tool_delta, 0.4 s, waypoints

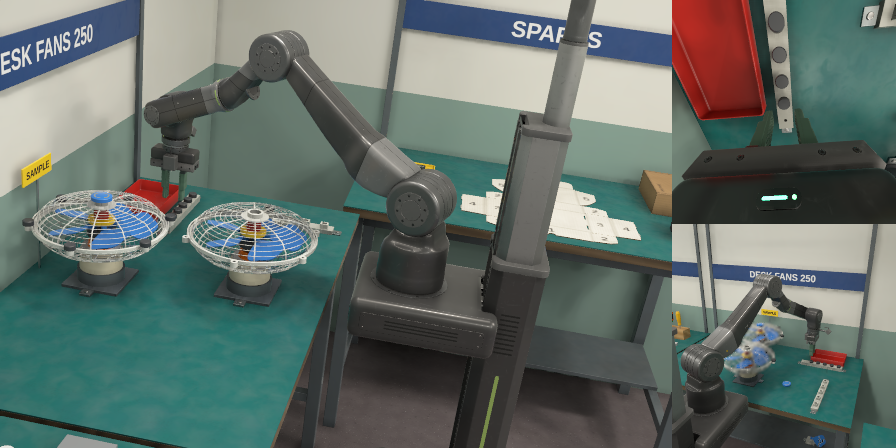R -322 781 1940, 0 100 0, 99 0 -16, 30. Base. Camera 865, 4 39 92, 99 -12 0

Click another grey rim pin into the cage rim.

R499501551500500500500 B500500500
